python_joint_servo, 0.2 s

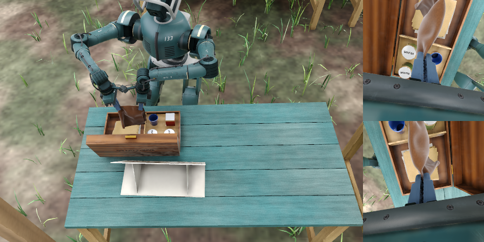R joints 107 25 -97 79 113 -83 -59, 522 -70 246, 0 23 -97, 93 36 8, 3. L joints 113 25 -101 94 106 -76 -2, 485 39 246, 15 -15 -98, -93 -35 -9, 3. Torso joints 370. Base. Camera 1356 632 1558, -53 -23 -82, -34 94 -4
right.servo_j([1.869, 0.443, -1.697, 1.377, 1.974, -1.445, -1.035])
right.gripper.move(0.003)
left.servo_j([1.971, 0.428, -1.764, 1.638, 1.852, -1.329, -0.038])
left.gripper.move(0.003)
torso.move(0.370)
base.move(0.000, 0.000, 0.000)

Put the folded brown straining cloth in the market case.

right.servo_j([1.869, 0.443, -1.698, 1.377, 1.974, -1.445, -1.033])
right.gripper.move(0.000)
left.gripper.move(0.004)
base.move(-0.001, -0.007, -0.008)
